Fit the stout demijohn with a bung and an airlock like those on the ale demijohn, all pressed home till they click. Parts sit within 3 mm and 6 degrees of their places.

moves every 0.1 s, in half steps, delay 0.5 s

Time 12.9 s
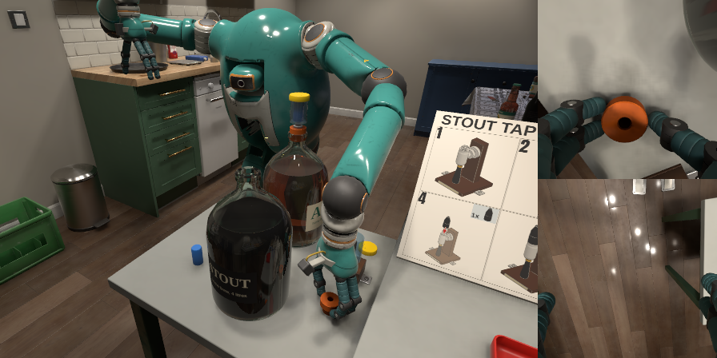C527 R400537501500600500580500440126t500425646i512574647m488574647e364505560 L531626362500600500452500588035t500526645i512474647m488474646e561536423

L500496500t500489496i500509497m500508497
L500482500m500508498
L498462501t500490497i500509498m500508498
L493436504e518454496
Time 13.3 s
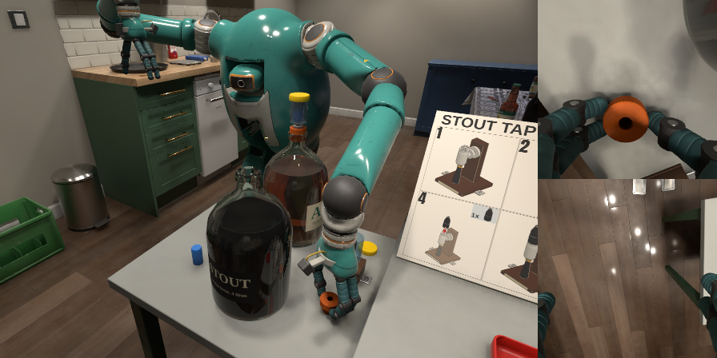C527 R400537501500600500580500440126t500425646i512574647m488574647e364505560 L530626362500600500452500588033t500525646i512475647m488476647e561536423

L487416506
L482402510
L479396513
L475396515
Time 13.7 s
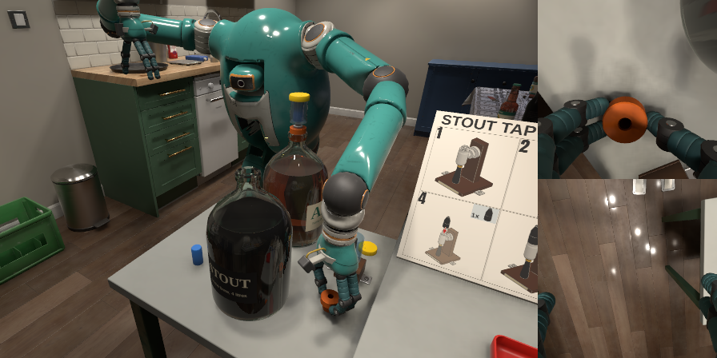C527 R400537501500600500580500440126t500425646i512574647m488574647e364505560 L530623362500600500452500588029t500523645i512476646m488477646e562535423

L470396518
L465398520
L459400522
L453404522
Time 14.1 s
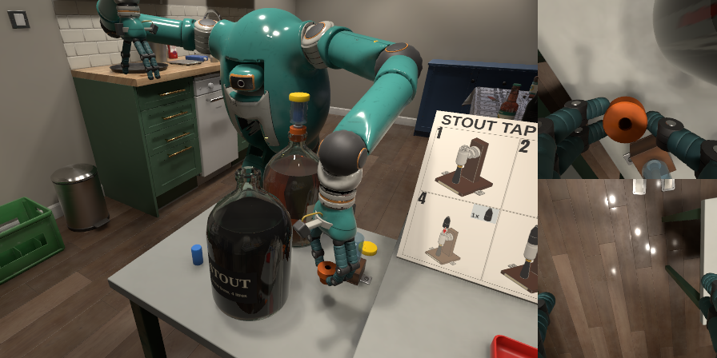C527 R400537501500600500580500440126t500425646i512574647m488574647e364505560 L528607364500600500452500588029t500523645i512477646m488477646e566523423

L445406525502502499500
L439412525
L434416524
L437426521
